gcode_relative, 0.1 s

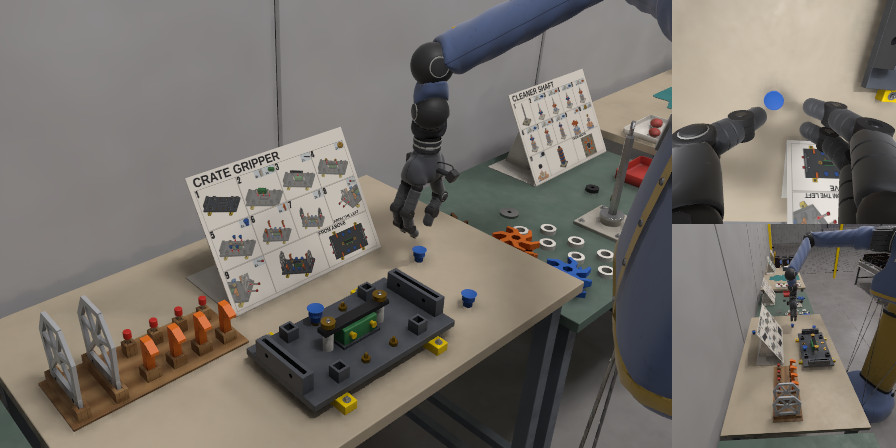R 538 -568 110, 1 3 -100, 49 87 3, 40, tips 0 -32 176, 15 31 178, -15 30 178. Base. Camera 273 826 919, 27 -82 -50, -95 -32 1

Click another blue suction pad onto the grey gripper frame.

G91 G1 X-0.9 Y-3.2 Z-13.2 A-0.3 B-0.1 C0.0 S39.3
